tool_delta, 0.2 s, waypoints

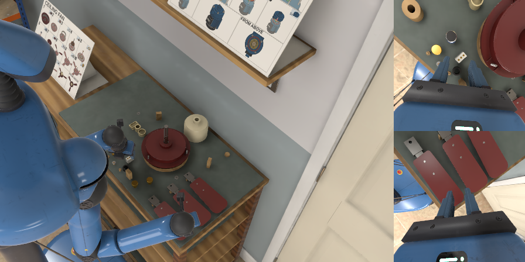R 51 1396 705, 9 88 47, 93 -25 27, 28. L -198 1407 1003, 10 94 33, 98 -5 -17, 46. Base. Camera 2284, 5 78 63, 100 -6 0

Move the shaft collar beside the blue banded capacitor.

R500500500500500500500 L477503506500500516500 B500500500
